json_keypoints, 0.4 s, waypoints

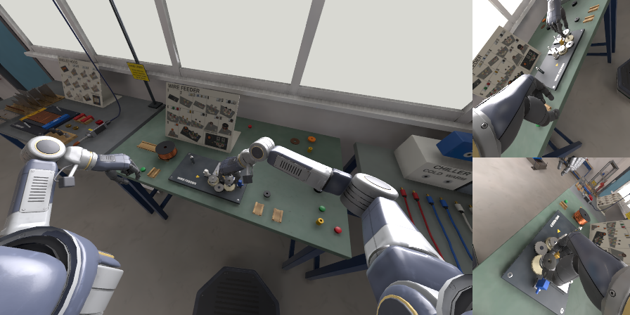R 478 75 64, 1 0 -100, 13 99 0, 19, tips 15 24 124, 16 71 125, 6 45 63, -10 43 56, -22 42 51. L 402 439 131, 0 0 -100, -62 78 0, 11, tips 14 -28 124, 15 -66 125, 6 -43 74, -10 -40 66, -21 -40 59. Base. Head 6 49. Camera 112 10 639, 65 6 -75, 10 -100 0
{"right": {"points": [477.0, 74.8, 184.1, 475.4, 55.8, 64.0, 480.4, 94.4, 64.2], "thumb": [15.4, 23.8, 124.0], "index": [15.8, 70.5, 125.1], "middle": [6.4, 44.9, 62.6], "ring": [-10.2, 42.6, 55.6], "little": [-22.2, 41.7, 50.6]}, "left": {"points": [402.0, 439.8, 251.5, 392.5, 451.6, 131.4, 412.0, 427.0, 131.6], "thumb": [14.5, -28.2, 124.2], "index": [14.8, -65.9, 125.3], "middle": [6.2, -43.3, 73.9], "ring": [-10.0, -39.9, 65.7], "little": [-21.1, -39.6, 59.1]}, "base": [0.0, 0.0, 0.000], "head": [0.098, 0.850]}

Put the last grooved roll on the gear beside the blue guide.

{"right": {"points": [477.9, 75.9, 174.1, 476.5, 63.7, 54.2, 479.8, 87.4, 54.1], "thumb": [17.2, 45.3, 118.2], "index": [18.2, 49.6, 119.2], "middle": [6.4, 44.9, 62.5], "ring": [-10.7, 42.1, 56.2], "little": [-21.5, 41.9, 51.3]}, "left": {"points": [401.7, 439.4, 251.5, 392.4, 451.8, 131.5, 412.0, 427.1, 131.6], "thumb": [14.6, -28.0, 124.2], "index": [14.6, -65.6, 125.2], "middle": [5.7, -43.5, 73.6], "ring": [-10.0, -40.0, 65.1], "little": [-20.9, -39.6, 59.1]}, "base": [0.4, 0.1, 0.000], "head": [0.097, 0.850]}
